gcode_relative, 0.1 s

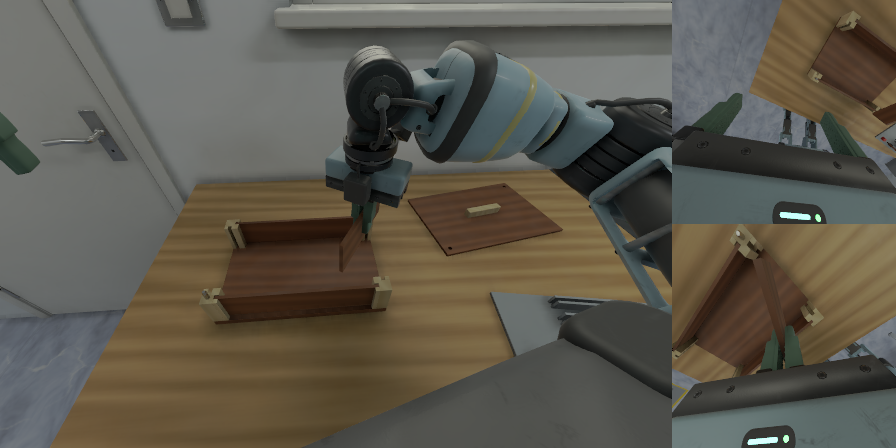R 451 -158 191, -1 0 -100, -71 -70 1, 5. L 454 240 374, 0 0 -100, 0 -100 0, 110. Base. Head -18 45. Camera 187 -25 484, 67 -22 -71, -31 -95 0

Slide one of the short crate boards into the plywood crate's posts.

T1 G91 G1 X7.3 Y21.0 Z-0.4 A0.1 B0.1 C2.4 S0.4
